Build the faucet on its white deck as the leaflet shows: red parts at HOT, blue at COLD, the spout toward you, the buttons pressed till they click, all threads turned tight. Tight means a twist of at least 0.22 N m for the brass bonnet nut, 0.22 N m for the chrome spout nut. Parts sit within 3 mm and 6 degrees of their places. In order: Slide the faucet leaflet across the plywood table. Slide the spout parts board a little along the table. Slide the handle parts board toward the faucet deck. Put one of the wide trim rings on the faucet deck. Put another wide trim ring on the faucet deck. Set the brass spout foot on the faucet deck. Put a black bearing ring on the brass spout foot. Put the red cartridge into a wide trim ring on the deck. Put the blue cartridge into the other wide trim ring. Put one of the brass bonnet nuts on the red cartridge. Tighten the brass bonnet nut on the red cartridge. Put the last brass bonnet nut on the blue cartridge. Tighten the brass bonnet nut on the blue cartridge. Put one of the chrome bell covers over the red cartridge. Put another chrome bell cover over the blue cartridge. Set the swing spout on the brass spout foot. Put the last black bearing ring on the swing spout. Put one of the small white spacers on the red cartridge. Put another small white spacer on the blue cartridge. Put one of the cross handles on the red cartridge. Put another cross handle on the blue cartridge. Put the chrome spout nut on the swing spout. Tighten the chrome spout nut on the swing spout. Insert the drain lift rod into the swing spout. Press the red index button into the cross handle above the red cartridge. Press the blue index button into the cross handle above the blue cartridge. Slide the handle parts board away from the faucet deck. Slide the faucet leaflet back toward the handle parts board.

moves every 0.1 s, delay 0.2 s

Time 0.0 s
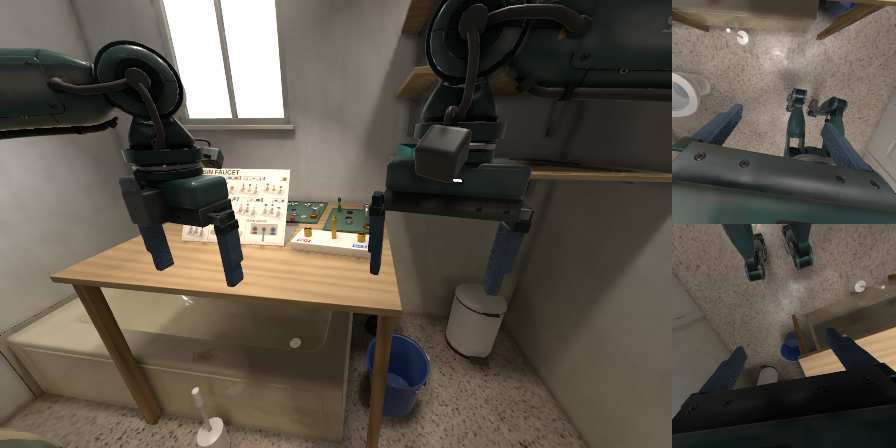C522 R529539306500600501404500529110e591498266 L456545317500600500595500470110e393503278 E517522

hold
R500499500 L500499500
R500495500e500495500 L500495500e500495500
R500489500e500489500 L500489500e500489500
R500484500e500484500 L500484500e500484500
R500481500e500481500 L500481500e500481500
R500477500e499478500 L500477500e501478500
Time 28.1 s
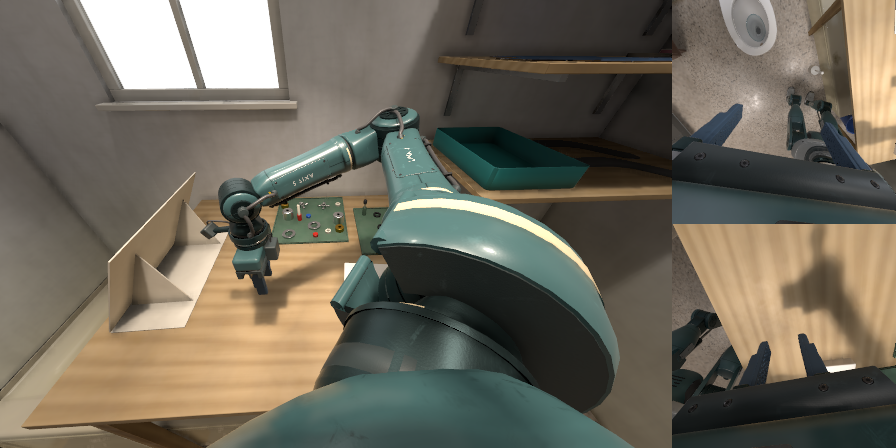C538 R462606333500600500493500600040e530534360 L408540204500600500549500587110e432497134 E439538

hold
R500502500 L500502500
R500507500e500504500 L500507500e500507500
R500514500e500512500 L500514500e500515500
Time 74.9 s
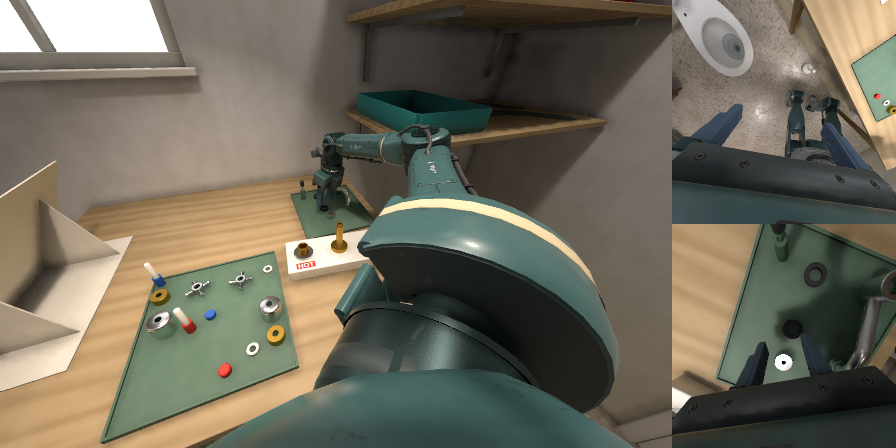C538 R491610427480597515560501580046e544542359 L408540204500600500549500587110e432497134 E439538

hold
hold
hold
hold
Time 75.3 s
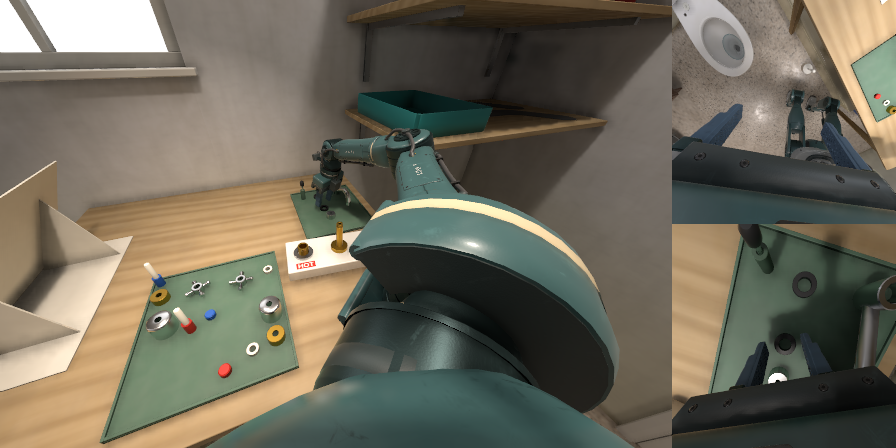C538 R490614432479596517564500577046e539543360 L408540204500600500549500587110e432497134 E439538

hold
R499507500
R499514500
R499514499
R500510500500501500500
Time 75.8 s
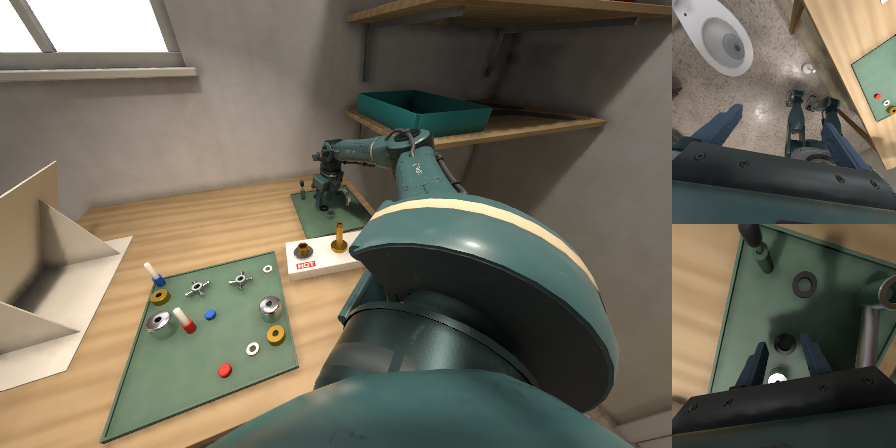C538 R490615432480596517564500577046e539544360 L408540204500600500549500587110e432497134 E439538

hold
hold
R500500500
hold
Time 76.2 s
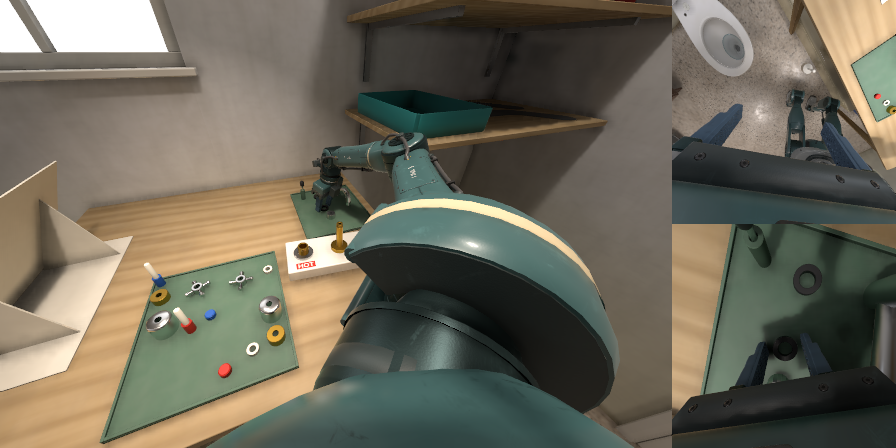C538 R490620431480596517565500576046e537545360 L408540204500600500549500587110e432497134 E439538

R500500500500500500460
R500500500500500500460
R500500500500500500460
R500500500500500500466
hold
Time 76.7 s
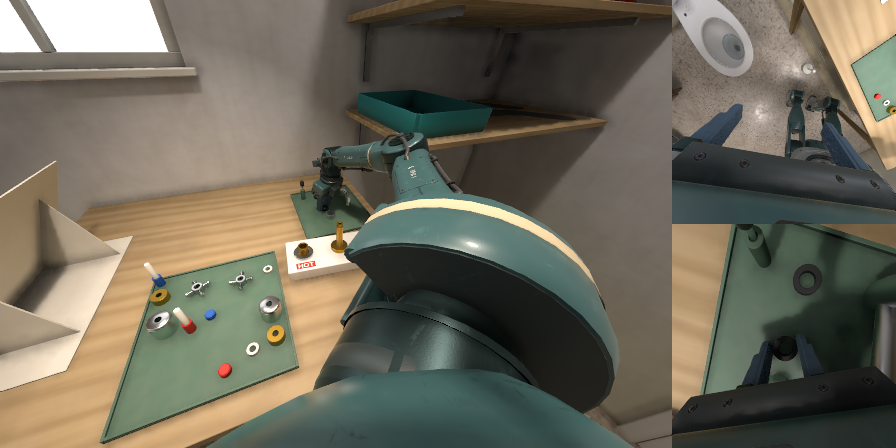C538 R490620431480596517565500576033e538545360 L408540204500600500549500587110e432497134 E439538

hold
R501486493
R503473484
R507469471
R509472461
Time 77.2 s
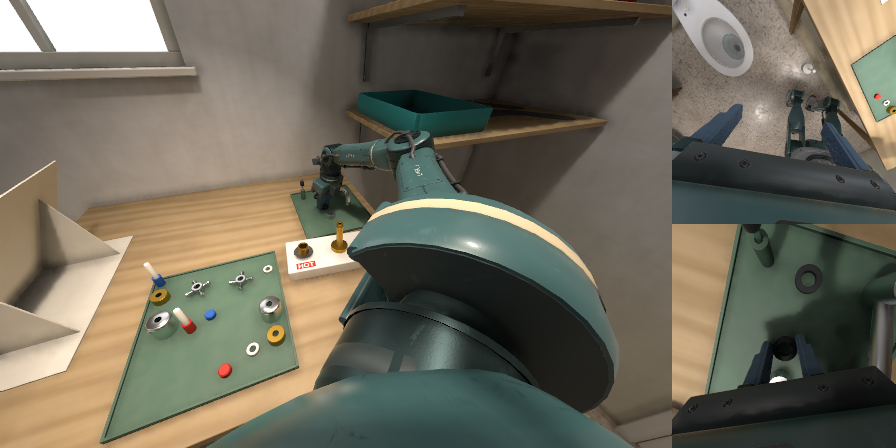C538 R490616429480596518565500576032e540544360 L408540204500600500549500587110e432497134 E439538

R510475455
R510477453
R510477453
R510477453e530515480
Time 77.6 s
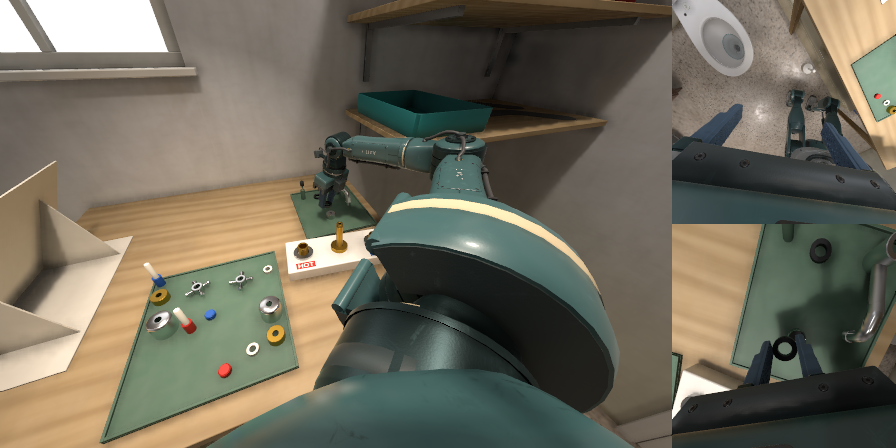C538 R494604412480596518565499576032e559544354 L408540204500600500549500587110e432497134 E439538

R510478452e526517481
R510478452
R511478453
R510480454
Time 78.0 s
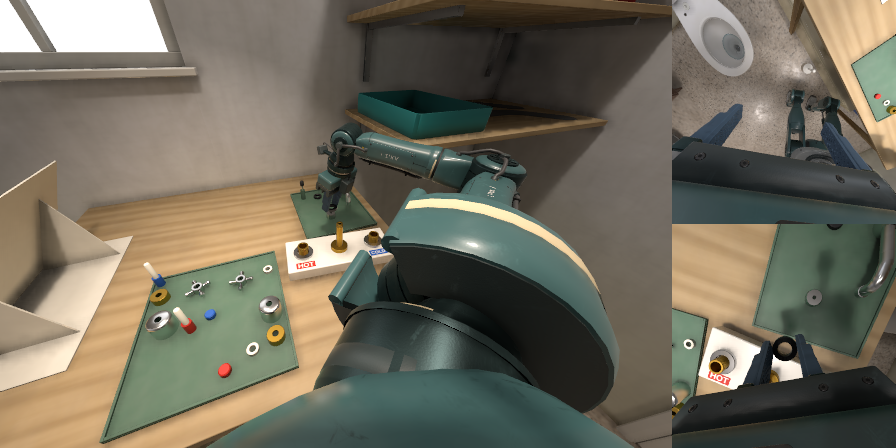C538 R498594392479596518565499576032e573550345 L408540204500600500549500587110e432497134 E439538

R508489461
R506499471e511510488
R504502484e506506493
Re502502498
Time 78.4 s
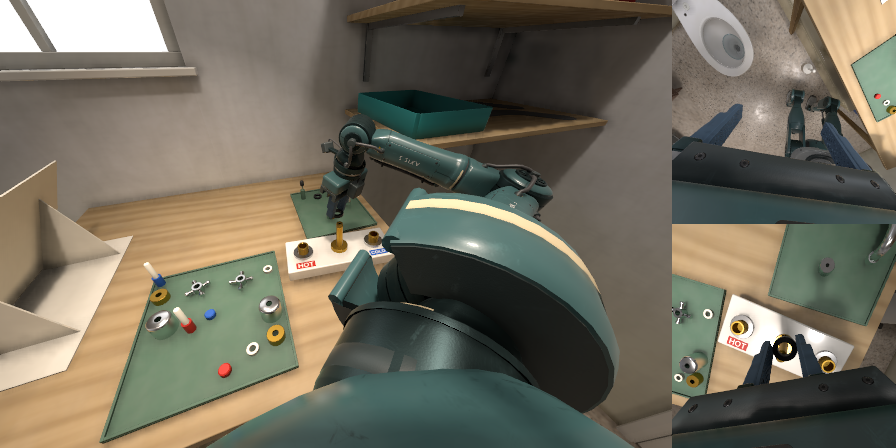C538 R502587374480596518565499576032e580554338 L408540204500600500549500587110e432497134 E439538

R500501499
hold
hold
hold
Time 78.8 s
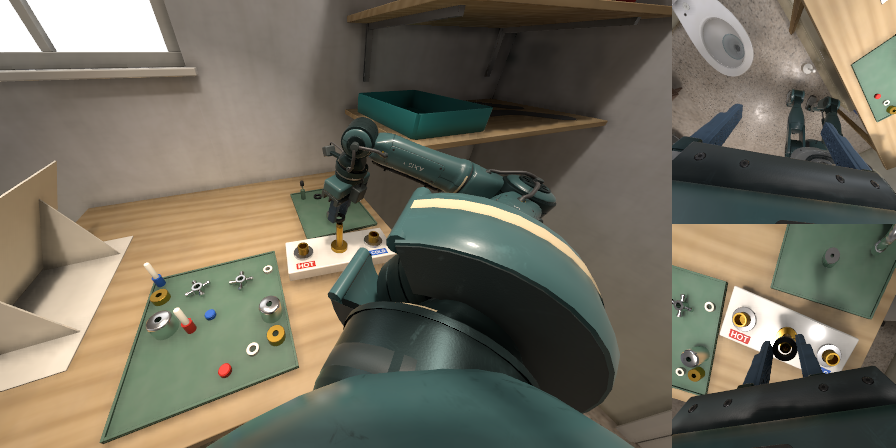C538 R503588371480596517565500576032e581556336 L408540204500600500549500587110e432497134 E439538

hold
R501503498
R502506497
R501506498
R500505499
R500505500
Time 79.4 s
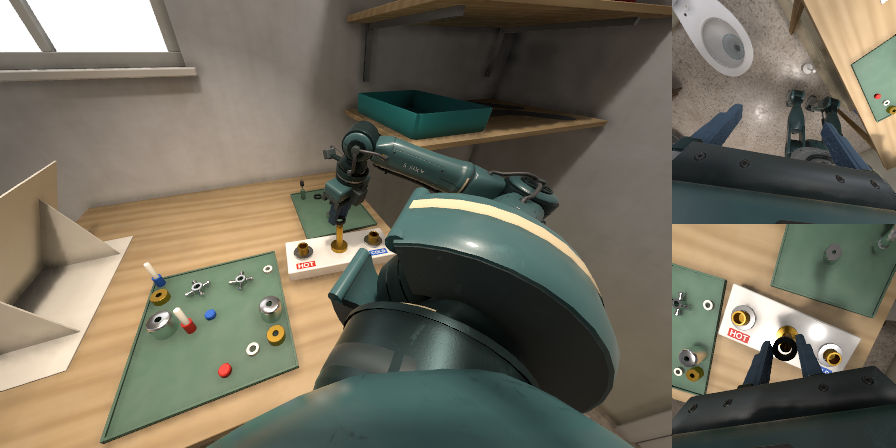C538 R503589371480596517565500576032e582556336 L408540204500600500549500587110e432497134 E439538

R500505500
R500504500
hold
hold
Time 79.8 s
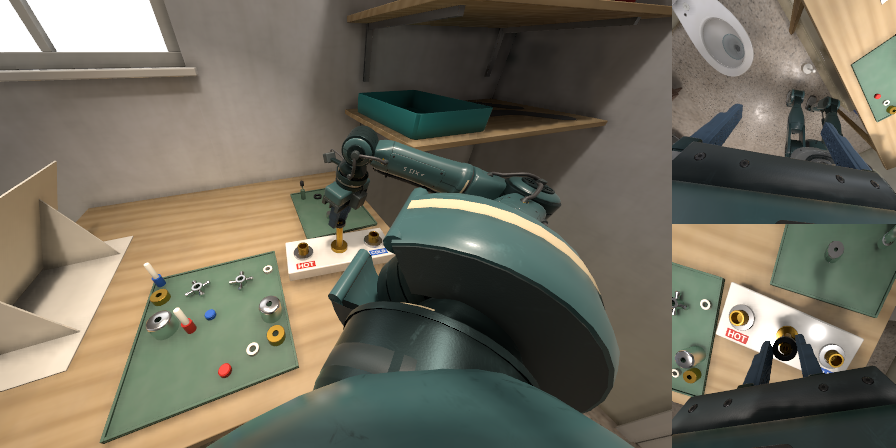C538 R503592370480596517565500576032e582556335 L408540204500600500549500587110e432497134 E439538

hold
R500504500
R500508500
R500507500
hold
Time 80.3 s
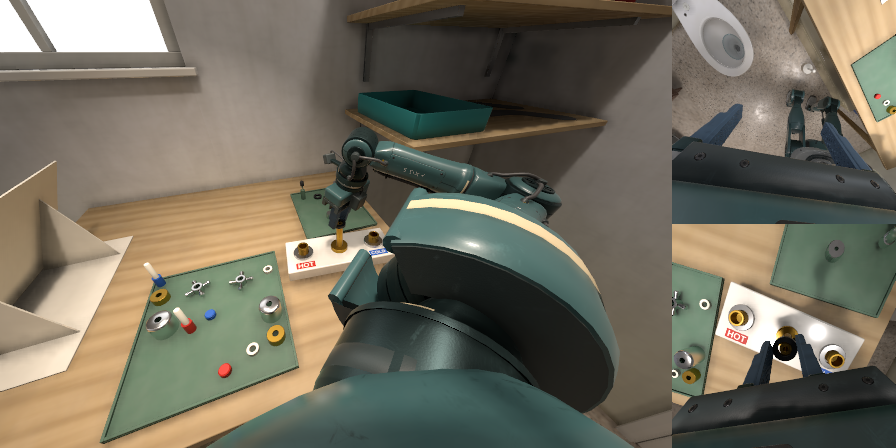C538 R503592370480596517565500576032e583556335 L408540204500600500549500587110e432497134 E439538

hold
R500503500
R500502501
hold
R499502500
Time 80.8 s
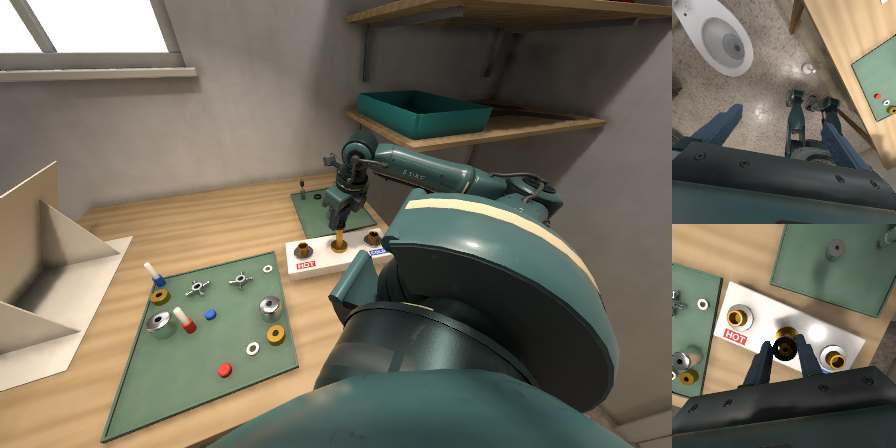C538 R503593371480596518565499576032e583556335 L408540204500600500549500587110e432497134 E439538

R500502499
hold
R501502499
R502502500
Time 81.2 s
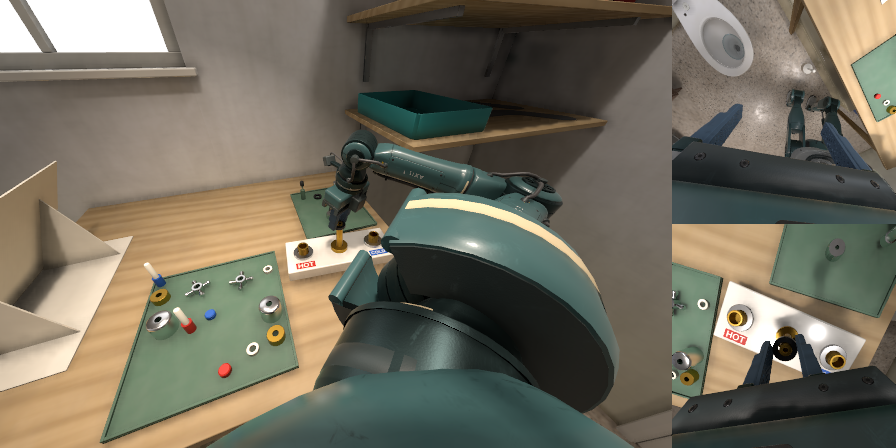C538 R503593371480596518565500576032e583556335 L408540204500600500549500587110e432497134 E439538

hold
R501502501500500500500
R499501502
R498500501
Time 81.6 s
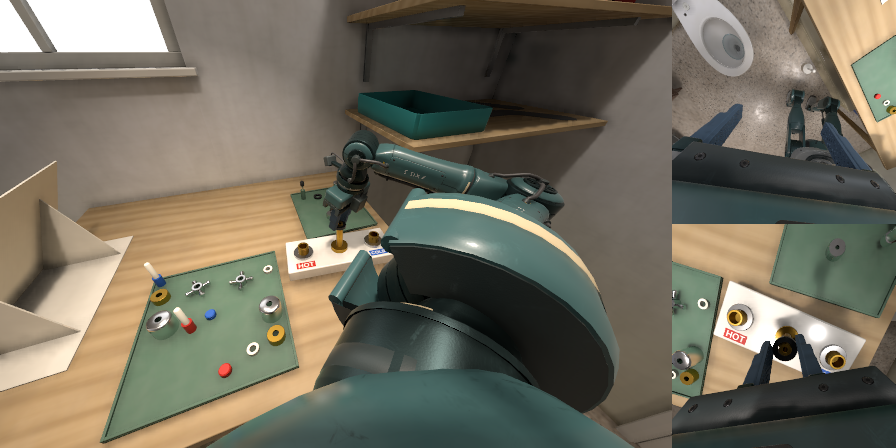C538 R503593370480596517565500576032e583556334 L408540204500600500549500587110e432497134 E439538

R498499499
R499499498
R500500498
R501500498
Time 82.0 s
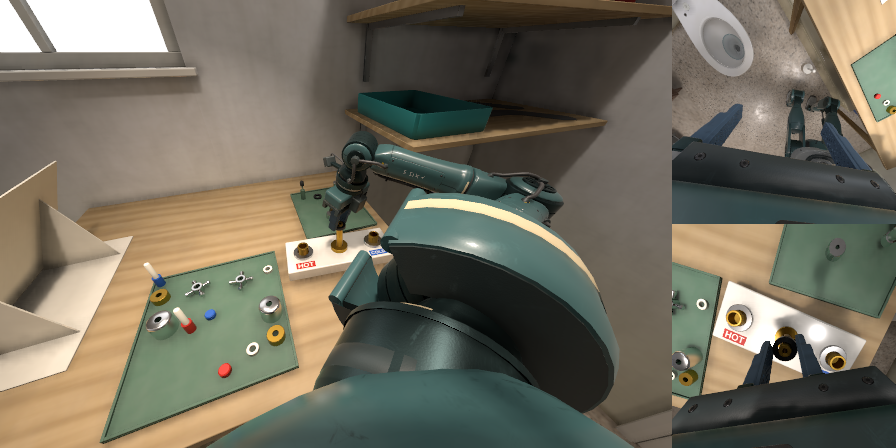C538 R503594371480596518565500576032e583556335 L408540204500600500549500587110e432497134 E439538

R502500500
R501500501
R500501501
R499502500
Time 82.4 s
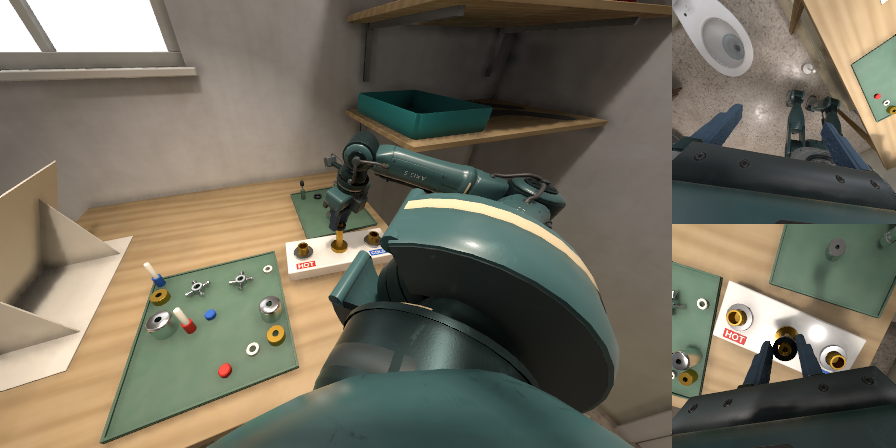C538 R503594370479596518565500576032e583556334 L408540204500600500549500587110e432497134 E439538

hold
hold
hold
R500511500
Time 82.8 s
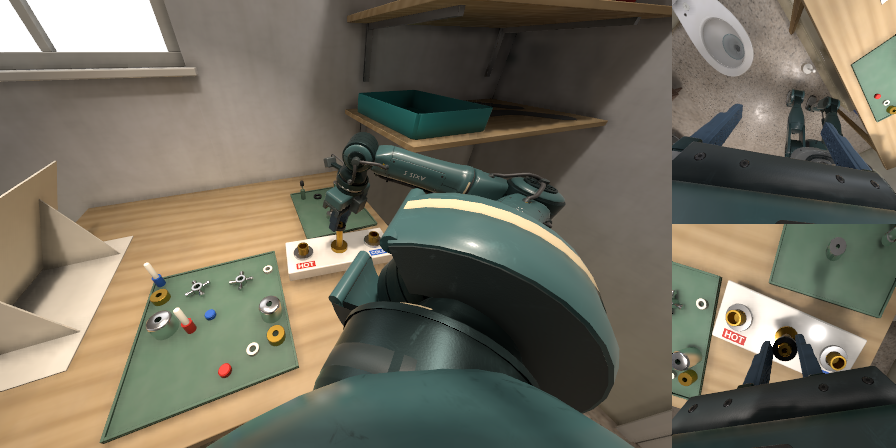C538 R503594371479596518565500576032e583556334 L408540204500600500549500587110e432497134 E439538

R500523500e502502497
R500528500e501505497
R500527500
R500523500
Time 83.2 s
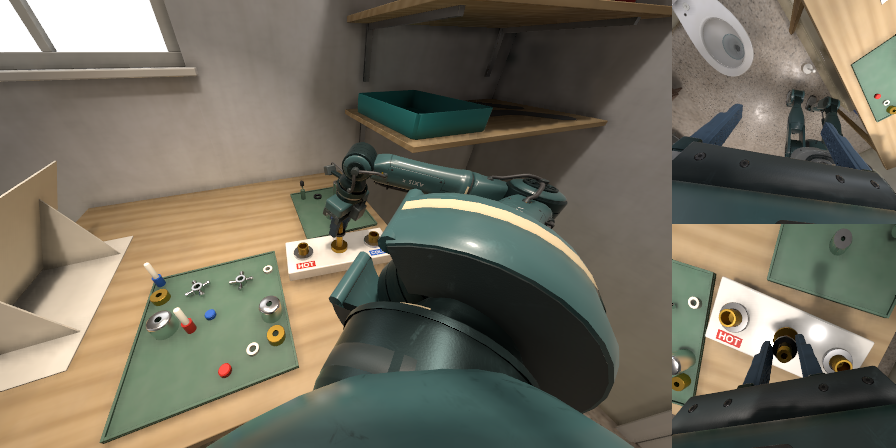C538 R503601371480596518565500576032e584556334 L408540204500600500549500587110e432497134 E439538

R500517500
R500509500
R500503500
hold
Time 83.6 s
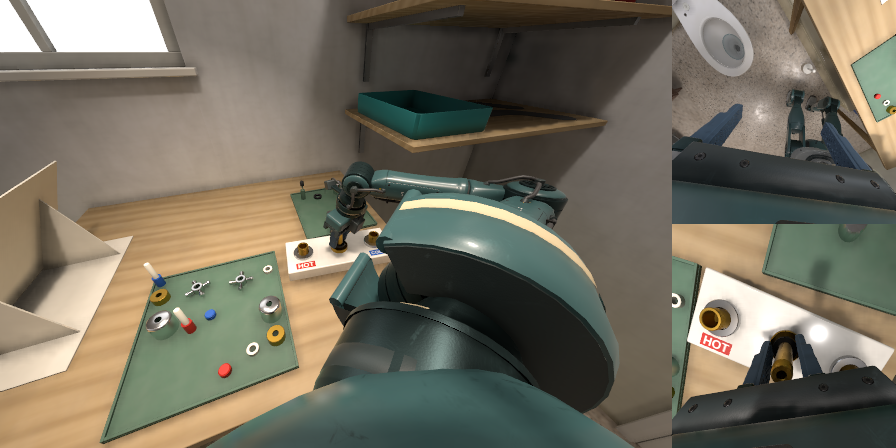C538 R503609371480596518565500576032e584556333 L408540204500600500549500587110e432497134 E439538

hold
R500501500500500500510
hold
R500500500
hold
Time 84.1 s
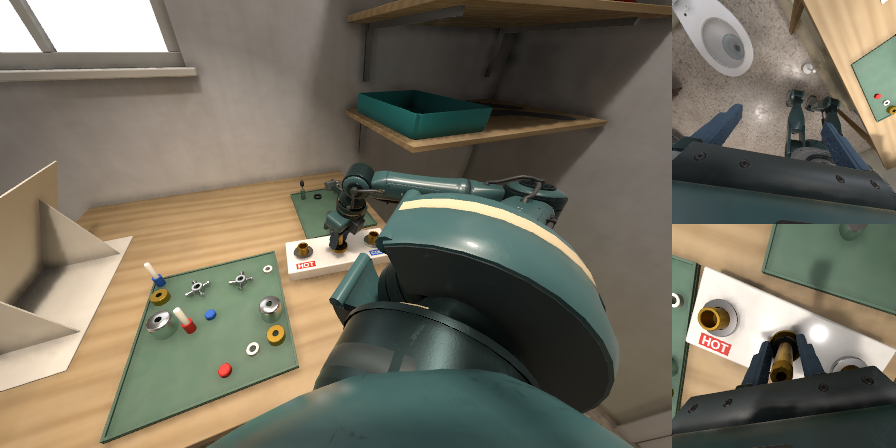C538 R503610371479596518565500576039e584556333 L408540204500600500549500587110e432497134 E439538

R500491500
R500476500
R500464500e498501502
R500458500e495501505
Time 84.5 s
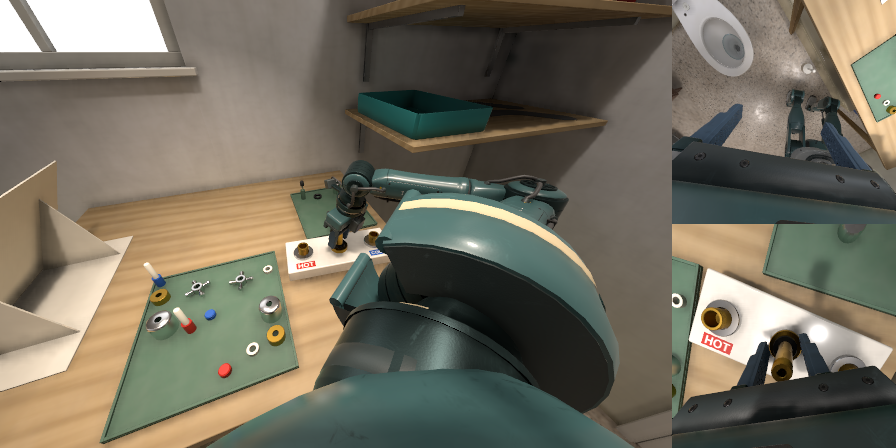C538 R503607371479596518565500576042e584556333 L408540204500600500549500587110e432497134 E439538

R493459496499498499500e490498512
R482466487499495498500
R470479479498493498486
R461493472498491497500
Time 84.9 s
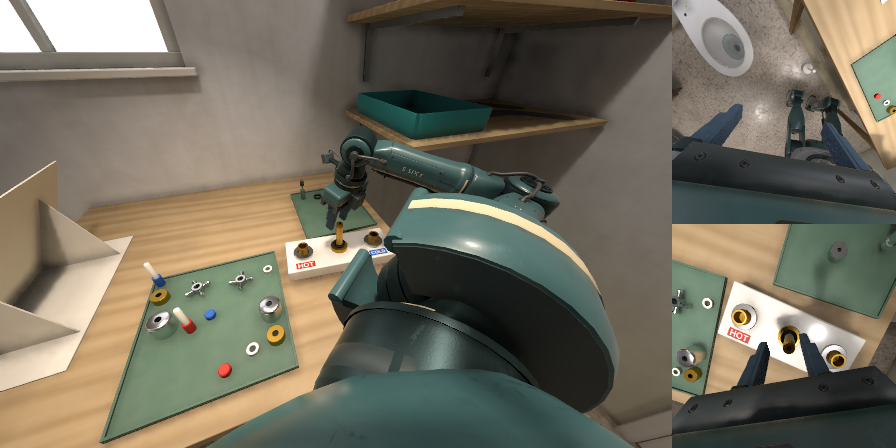C538 R501589369480596517563500578042e582556336 L408540204500600500549500587110e432497134 E439538

R456502469498489496500
R455505468497488496500
R456506467497488497500
R456506468498489497500
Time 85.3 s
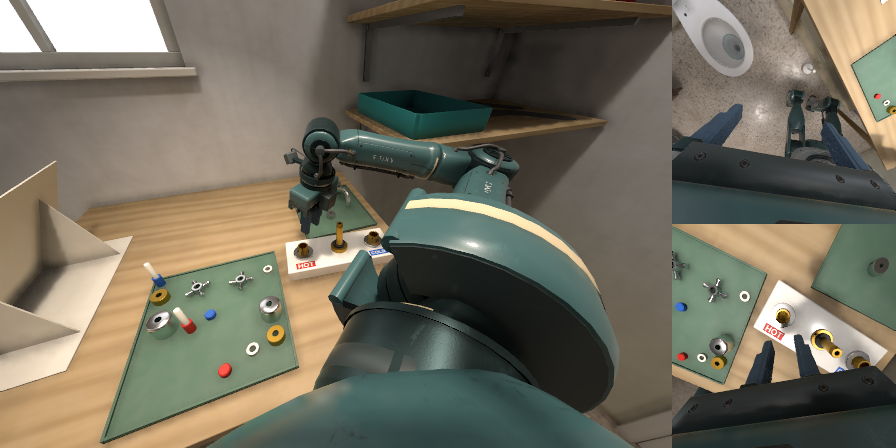C538 R484587357483598511551499586028e570548347 L408540204500600500549500587110e432497134 E439538

R456506468498489497500e447478519
R456506468498489497500e443477514
R456505469499488497500
R456505469499488496500
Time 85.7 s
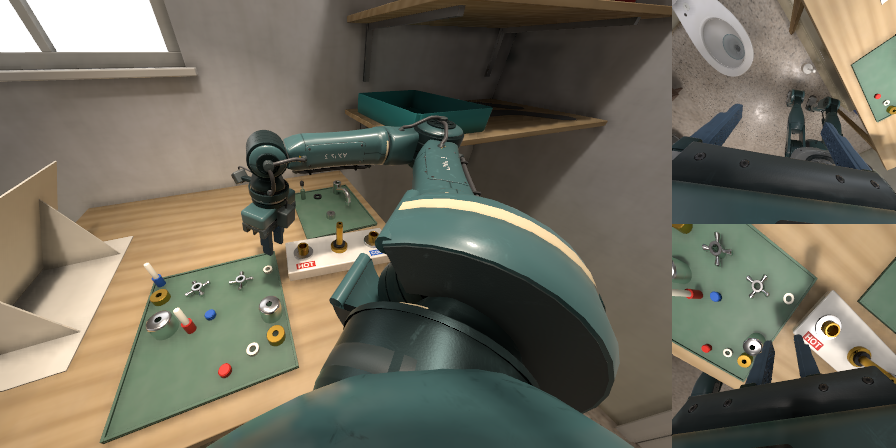C538 R465589343487599506535499594028e548538358 L408540204500600500549500587110e432497134 E439538

R456505469499489496500
R456505469499489496500
R456505469499488497500e441492488
R457506469499488497500e444494484
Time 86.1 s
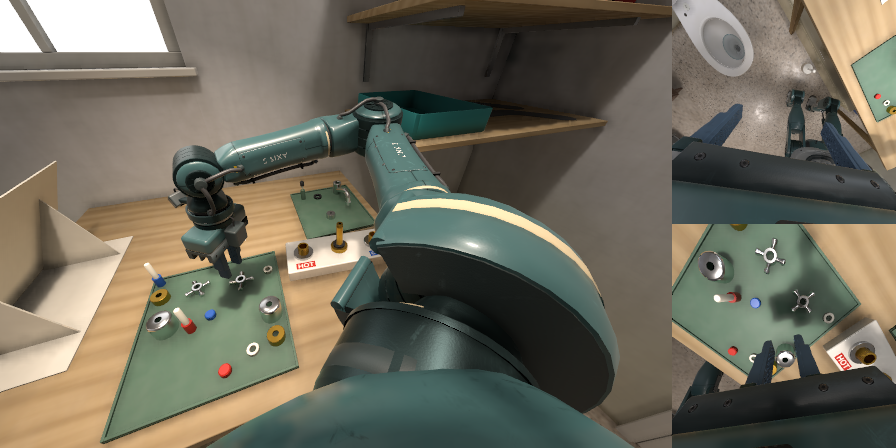C538 R445591329493600503519499598028e520531360 L408540204500600500549500587110e432497134 E439538

R461509472500490497500e449499482
R468514477500492497500
R479513486500495498500
R491506494
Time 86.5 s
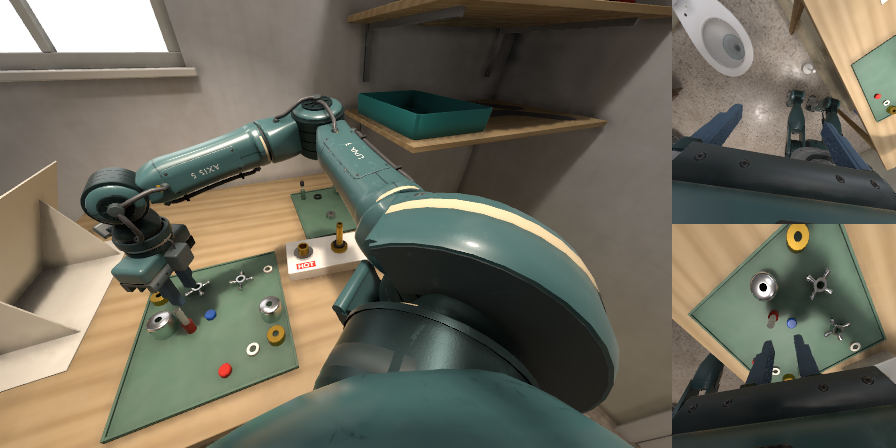C538 R427595316498600501502499600028e495529353 L408540204500600500549500587110e432497134 E439538

hold
hold
hold
hold
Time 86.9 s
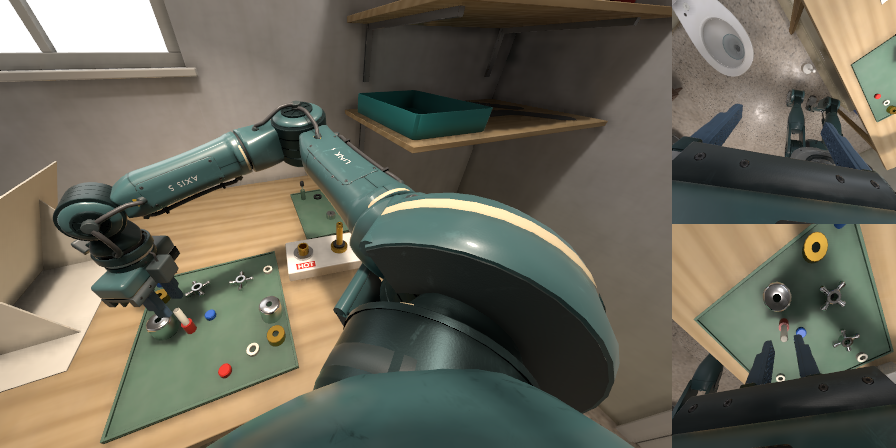C538 R424598314500600501499499600028e488530350 L408540204500600500549500587110e432497134 E439538

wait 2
R500514500
R500526500
R500527500500499500500
R500520500
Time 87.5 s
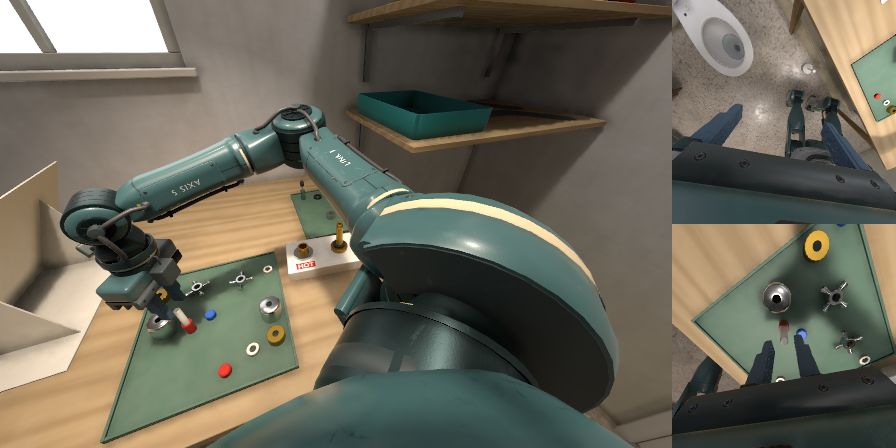C538 R424602314499600501499499600028e488531350 L408540204500600500549500587110e432497134 E439538

R501511500
hold
hold
R500500500
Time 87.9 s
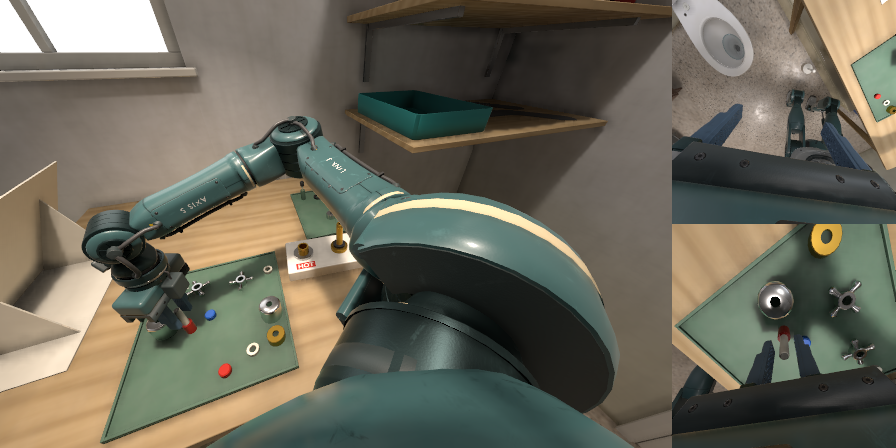C538 R424609314499600501499499600028e487536350 L408540204500600500549500587110e432497134 E439538

R500500500500500500472
hold
hold
hold
hold
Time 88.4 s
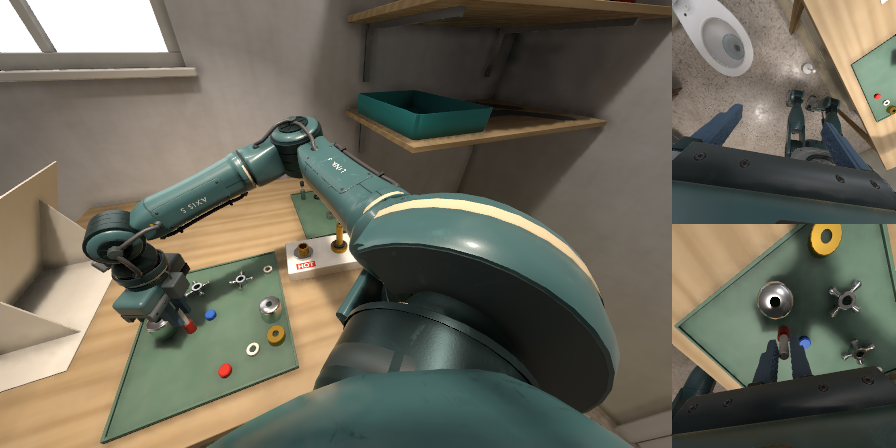C538 R424609314499600501499499600012e487536350 L408540204500600500549500587110e432497134 E439538

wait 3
R505488505
R512477511
R523477520
R532483528
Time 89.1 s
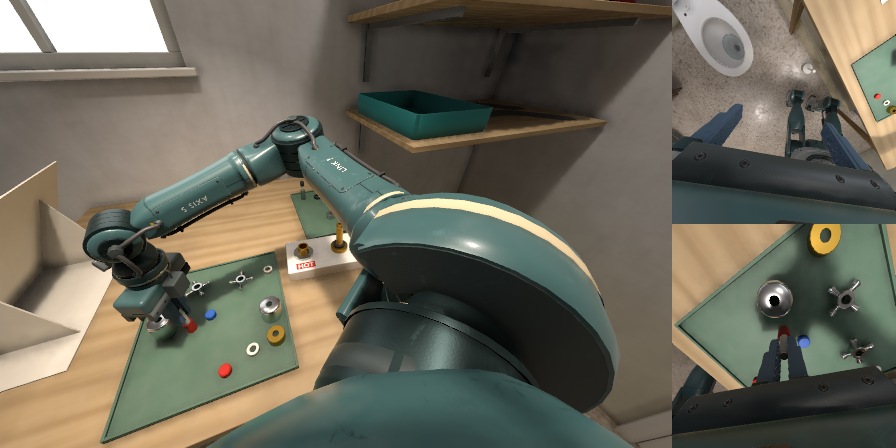C538 R425607315499600501499499600011e488535351 L408540204500600500549500587110e432497134 E439538

R536487532e547494516
R536489533e548496513
R537490533e548500510
R537490532
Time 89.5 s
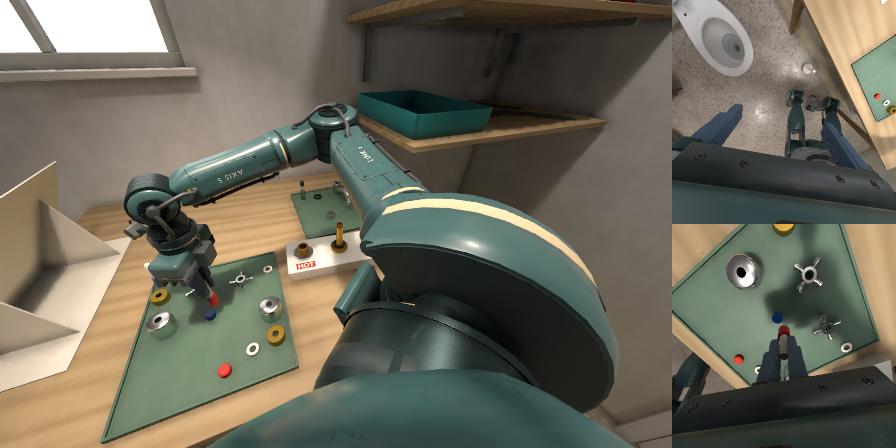C538 R437599326499600501499499600011e505531357 L408540204500600500549500587110e432497134 E439538

R537490533
R536491533
R536491532
R536490532
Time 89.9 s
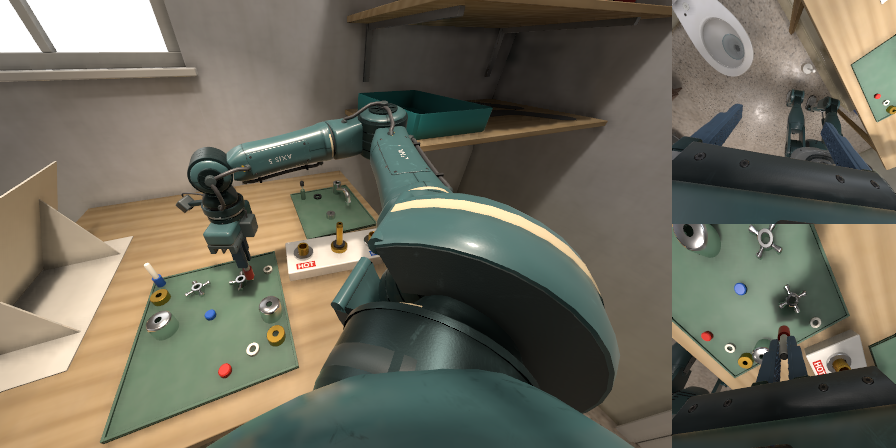C538 R453594340499600501499499600011e526533360 L408540204500600500549500587110e432497134 E439538

R537491533
R536493532
R530499527
R523505521
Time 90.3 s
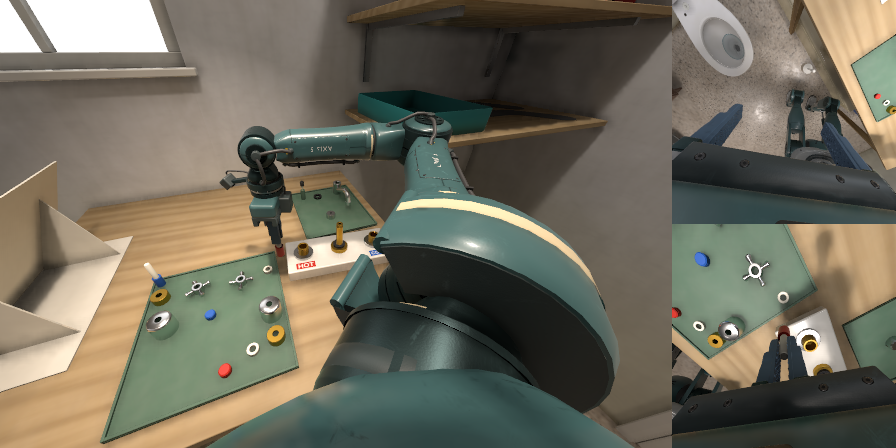C538 R469590354499600501499499600011e545537358 L408540204500600500549500587110e432497134 E439538

R513505512
hold
hold
hold
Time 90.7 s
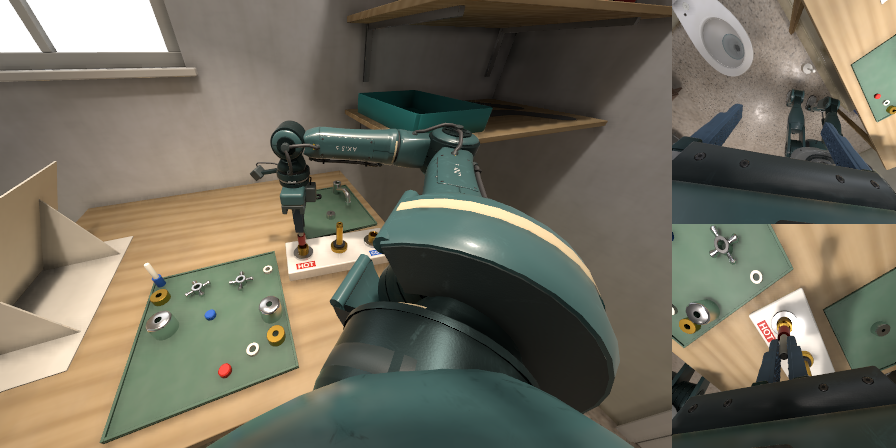C538 R480591363499600501499499600011e555541355 L408540204500600500549500587110e432497134 E439538

hold
hold
hold
R500505500
R500509500
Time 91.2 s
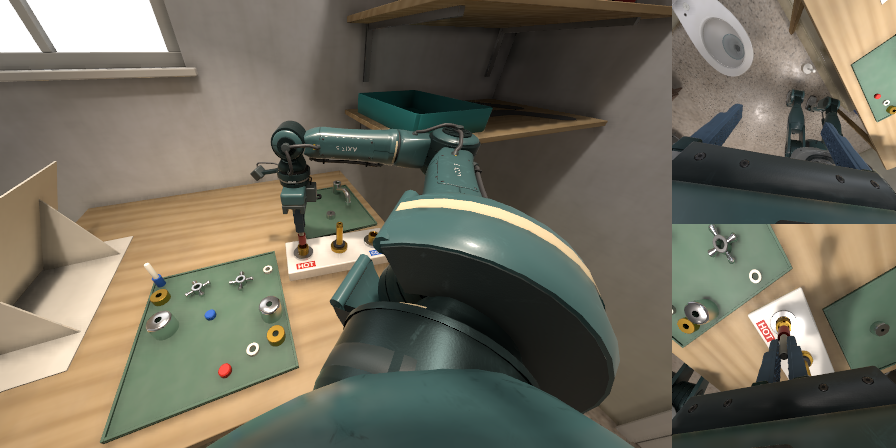C538 R480591363499600501499499600011e555541355 L408540204500600500549500587110e432497134 E439538

R500509500
R500507500
R500504500
hold
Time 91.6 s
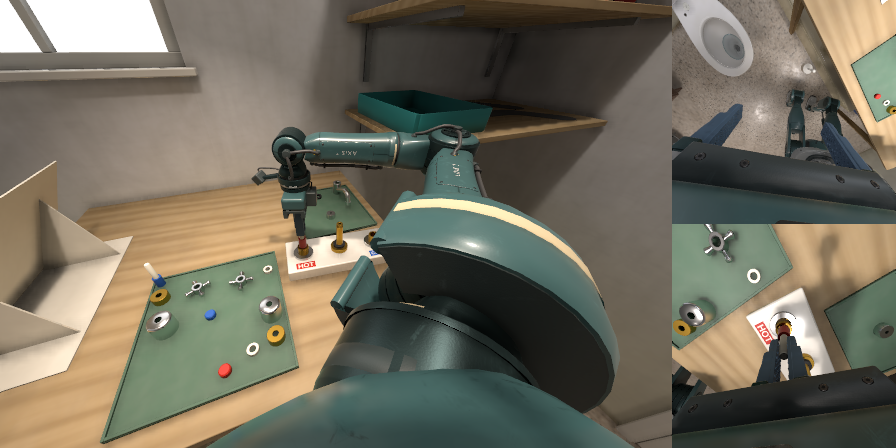C538 R480594363499600501499499600011e555541355 L408540204500600500549500587110e432497134 E439538

hold
R500506500
R500512500
R500513500
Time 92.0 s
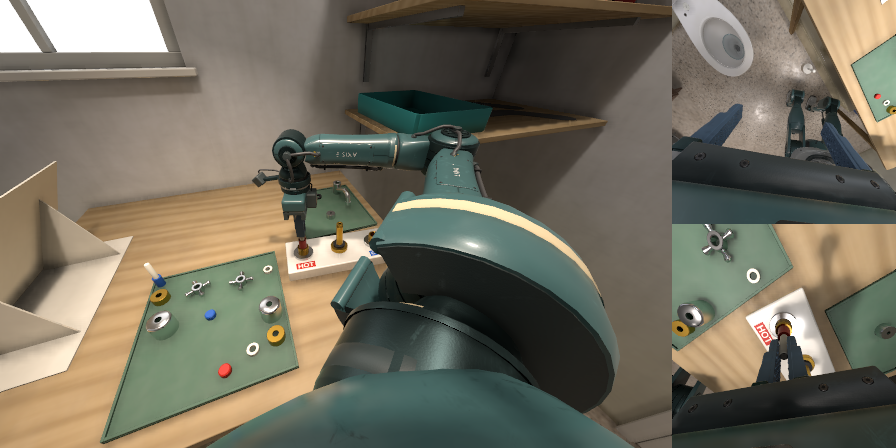C538 R480595363499600501499499600011e555541355 L408540204500600500549500587110e432497134 E439538

R499509500500500501500
R500505500
hold
hold
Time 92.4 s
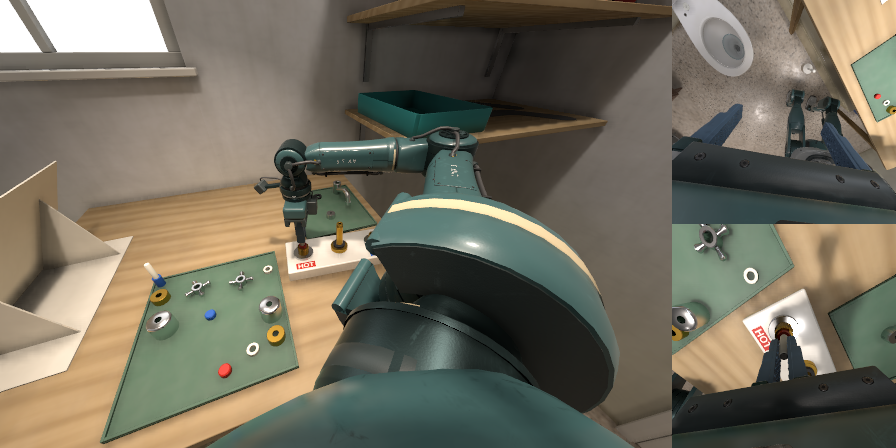C538 R479600363499600501499499600011e555542356 L408540204500600500549500587110e432497134 E439538

R500501500500500500510
R500498500
R500486500
R497473499
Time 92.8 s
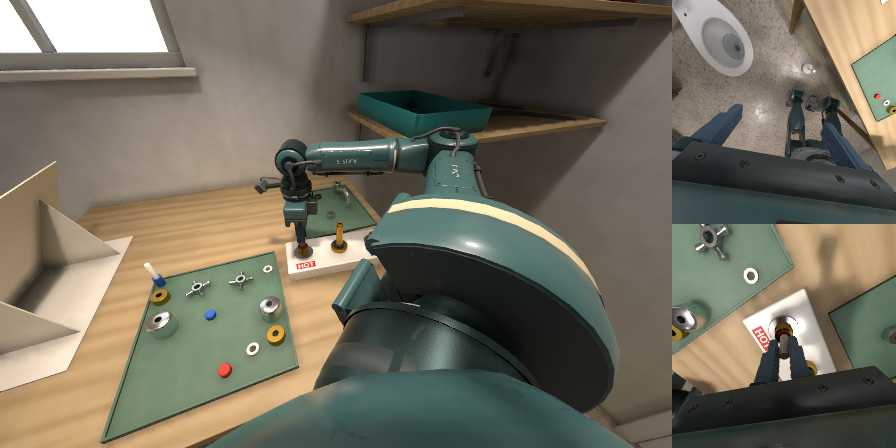C538 R480600363498600501499499600019e555542355 L408540204500600500549500587110e432497134 E439538

R485470497500501500500
R470475494500502501507e472483508
R458487491500503501500e463481510
R452497490500503502500e457485509
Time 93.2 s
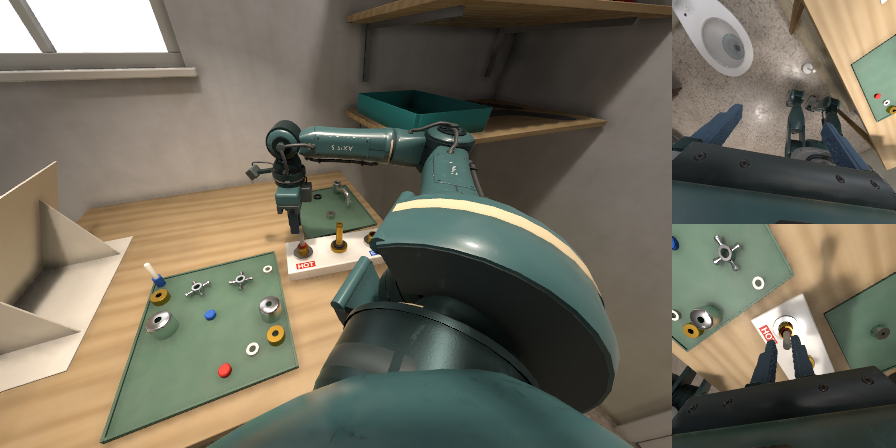C538 R475589362498600501500499600025e553540356 L408540204500600500549500587110e432497134 E439538

R450504488499502502500e454487506
R450505489500502503500
R449504489501503503500
R449504489500503503500
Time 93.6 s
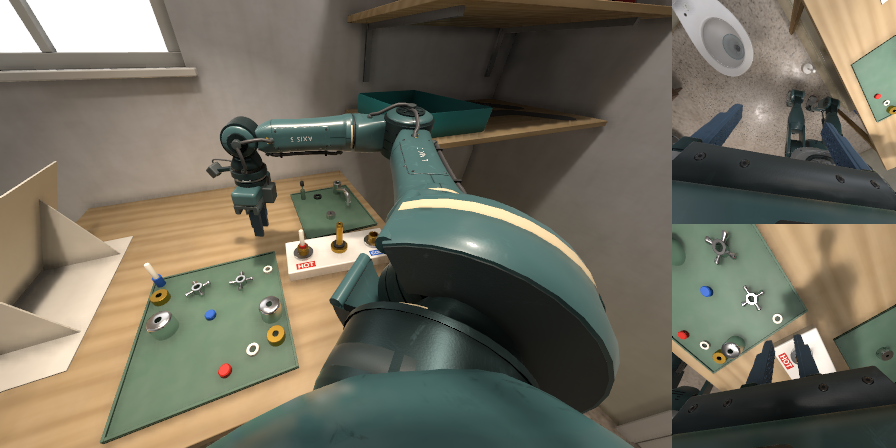C538 R454588358496600501503500600028e534533360 L408540204500600500549500587110e432497134 E439538

R450504489500503503500
R450505489500503503500
R450505489500503502500
R450504489501503502500
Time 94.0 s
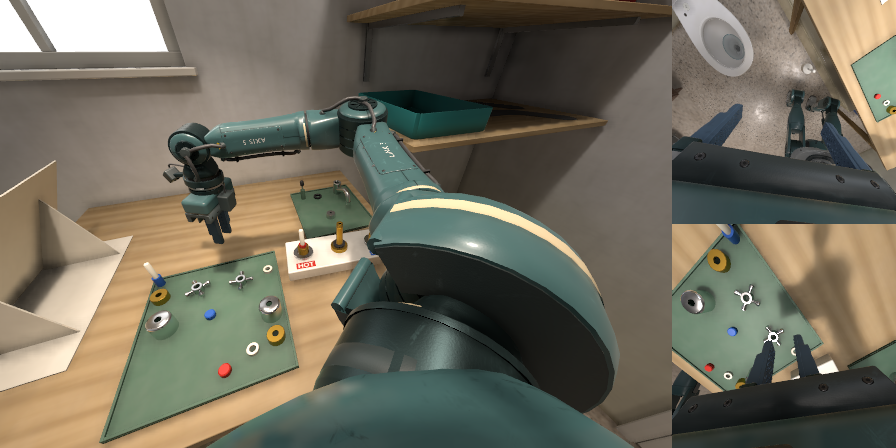C538 R432589353492600501508499600028e514530359 L408540204500600500549500587110e432497134 E439538

R449504489501502503500
R449505489501502503500
R450506490500503503500
R452506490500503503500
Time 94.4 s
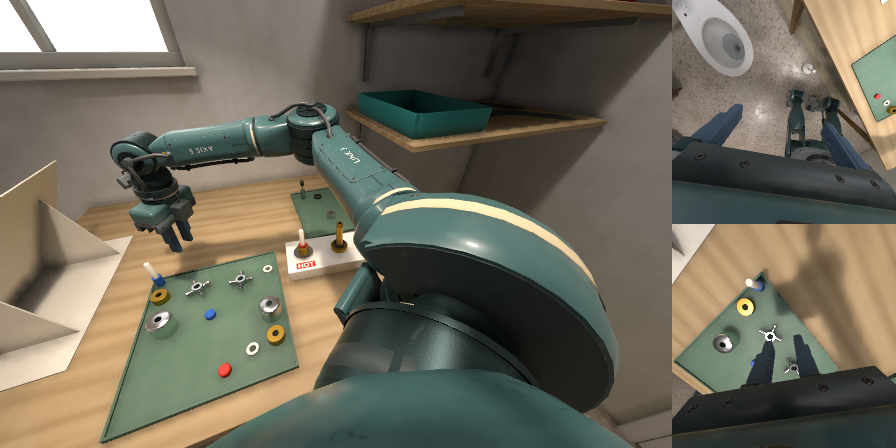C538 R410591348489599502512499599028e493531353 L408540204500600500549500587110e432497134 E439538

R460510492501502502500
R470513494501501502500
R484509498
R495503500
